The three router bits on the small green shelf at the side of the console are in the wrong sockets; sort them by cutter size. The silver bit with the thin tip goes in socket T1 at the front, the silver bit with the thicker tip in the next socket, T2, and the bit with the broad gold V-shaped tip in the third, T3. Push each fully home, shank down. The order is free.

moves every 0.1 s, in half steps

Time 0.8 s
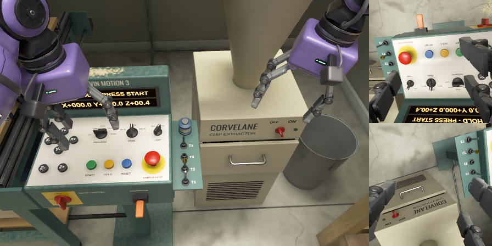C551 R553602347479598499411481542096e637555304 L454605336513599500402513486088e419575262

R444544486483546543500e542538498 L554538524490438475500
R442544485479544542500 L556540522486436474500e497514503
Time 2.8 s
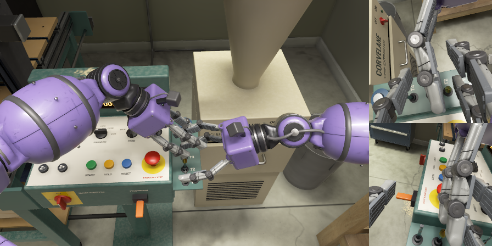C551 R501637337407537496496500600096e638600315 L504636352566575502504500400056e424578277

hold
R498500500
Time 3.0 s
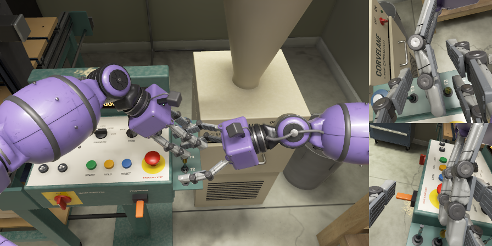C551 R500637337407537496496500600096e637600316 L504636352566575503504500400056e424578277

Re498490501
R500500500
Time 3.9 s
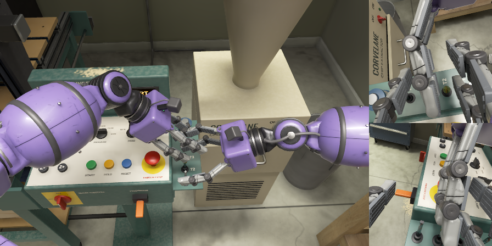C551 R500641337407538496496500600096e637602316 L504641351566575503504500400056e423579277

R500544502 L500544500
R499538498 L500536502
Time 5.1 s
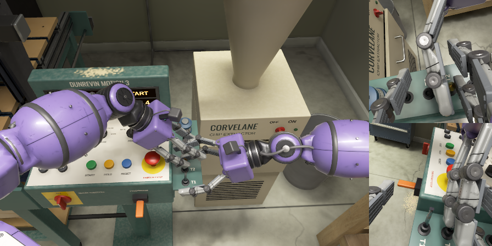C551 R500650335407537496496500600100e637609315 L505650353566575503504500400059e425579281

hold
hold
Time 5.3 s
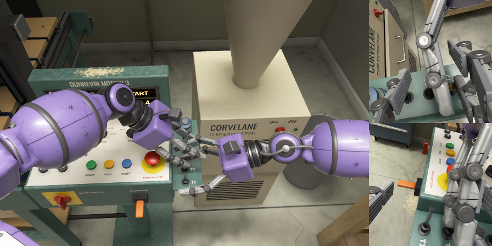C551 R500650335407537496496500600100e637609315 L505650353566575503504500400060e425579281

hold
hold
R497498479 L498490518
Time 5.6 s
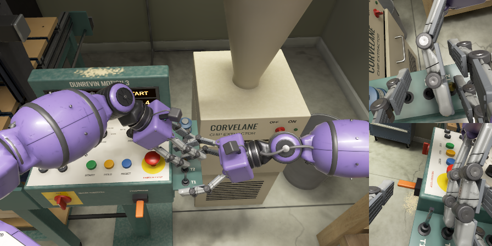C551 R500650335407537496496500600100e637609315 L505650353566575503504500400060e425579281

R497490479 L498482518
R498480477 L498470518
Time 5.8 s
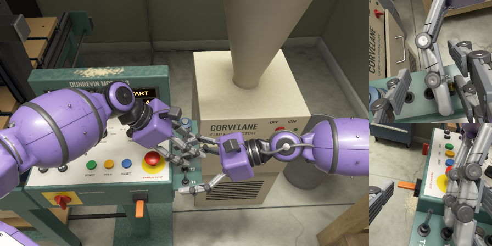C551 R500648336407538496496501600100e637608316 L504648353566575503504500400060e425579280

R498472477 L499464518
R498474485 L498466524
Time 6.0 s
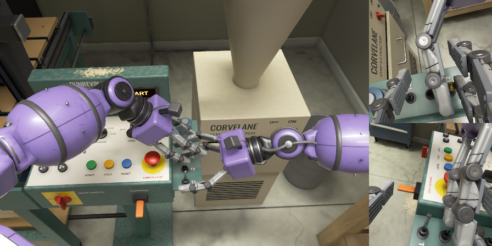C551 R500645336407538496496500600100e637605316 L505645353566575503504500400060e425579280

R496480493 L496472534
R495492505 L497482547
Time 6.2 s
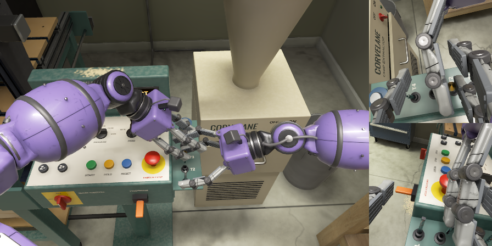C551 R500643338408538496496500600100e637604316 L504643355566575503504500400060e425578280

R495500513 L497492553
R497506514 L497498553
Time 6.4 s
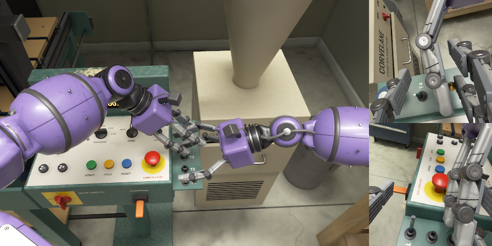C551 R500643342408538496495500600100e636606316 L504643359566575502504500400060e427578283

R496510509 L496502549
R495514497 L495506536
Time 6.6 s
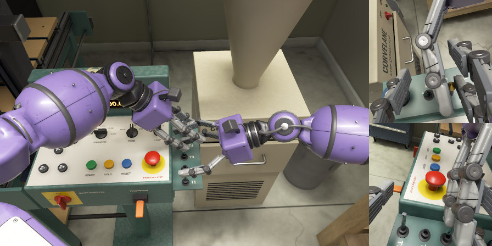C551 R500644345407538496495500600100e635608316 L504644362566575502504500400060e429577286

R495518486 L496508526
R495514480 L497506520
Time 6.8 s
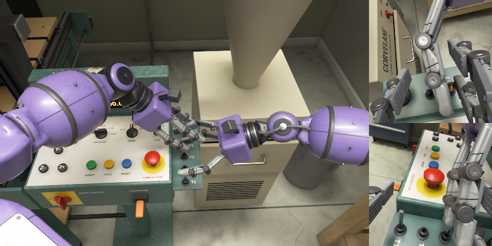C551 R500645345407538496496500600100e634610316 L504645363566575503504500400060e429577287

R495510478 L498502518
hold
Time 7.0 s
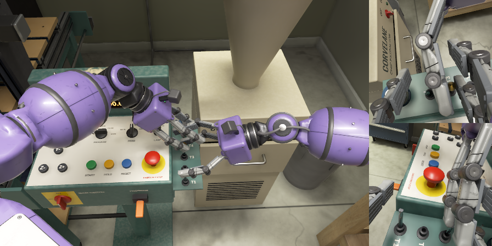C551 R500646345407538496496500600100e634610316 L504646363566575503504500400060e429578287

hold
hold
R496504476 L498496516
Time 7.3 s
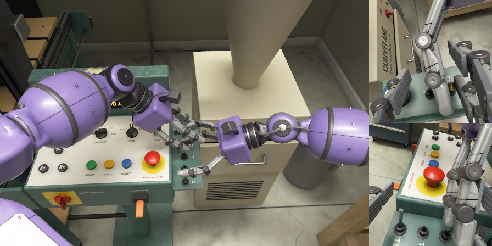C551 R500646345407538496496500600100e634610316 L504646363566575503504500400060e429578287

R496506476 L498498516
R496510476 L498502516
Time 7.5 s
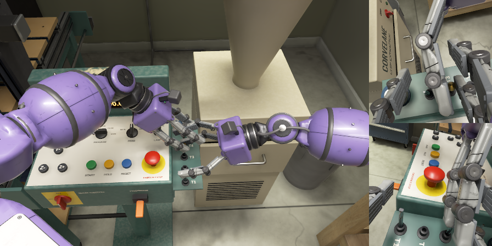C551 R500646345407538496496500600100e634611316 L504646363566575503504500400060e429578287

R495514478 L498504518
R495516478 L498508518
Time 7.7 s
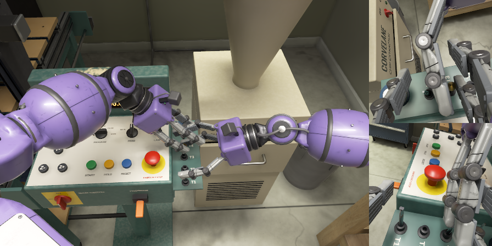C551 R500647345407538496496500600100e634611316 L504647363566575503504500400060e429578288

R495518478 L498510518
R496520476 L498510518
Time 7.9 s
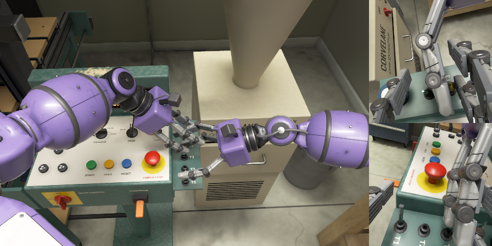C551 R500649345407538496496500600100e634613316 L504649363566575503504500400060e430578288

R496518476 L498510516
R496516476 L498506516
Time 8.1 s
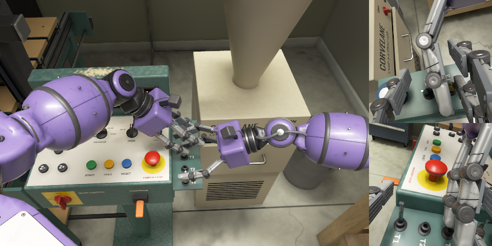C551 R500650345407537496496500600100e634614316 L504650363566575503504500400060e430578288

R496514476 L498506516
R497514479 L498506518
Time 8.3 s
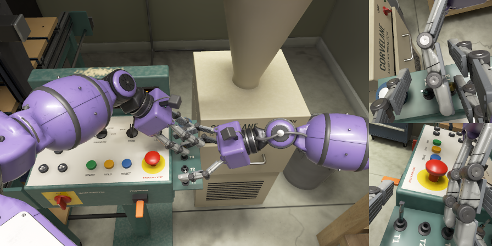C551 R500650345407537497496499600100e634614316 L504650363566575503504500400060e430578289

hold
hold
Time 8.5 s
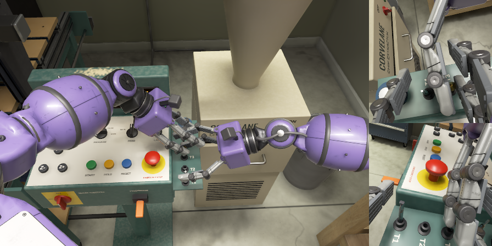C551 R500650345407537497496498600100e634614316 L504650363566575502504500400060e430578289

R497508487490498498500 L498504510506500500500
R499502496494500499500 L498502501504500501500
